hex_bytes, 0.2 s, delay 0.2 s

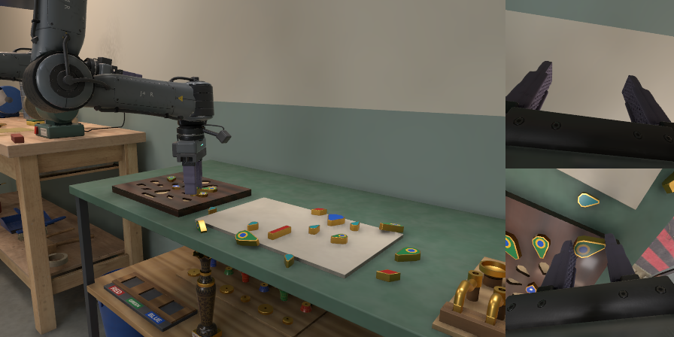R -148 256 947, 1 100 1, -13 1 -99, 40. L -420 -16 1362, 69 17 71, -71 -4 70, 94. Base. Camera 323, 0 21 98, 100 -1 0

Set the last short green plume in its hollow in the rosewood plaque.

6995AA8017F57E862CACF800800800800800800000800800800
